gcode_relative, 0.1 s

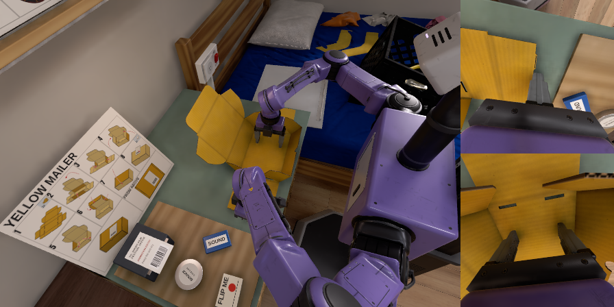R 441 -106 15, 0 0 -100, -99 -13 0, 80. L 399 206 18, 7 2 -100, -6 100 2, 0. Base. Camera 249 468 751, 33 -50 -80, -89 -44 -10

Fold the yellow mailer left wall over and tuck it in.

T1 G91 G1 X0.0 Y0.0 Z0.0 A0.0 B0.0 C0.0 S80.2
T2 G91 G1 X0.6 Y-0.2 Z1.0 A0.2 B-1.6 C1.6 S0.0
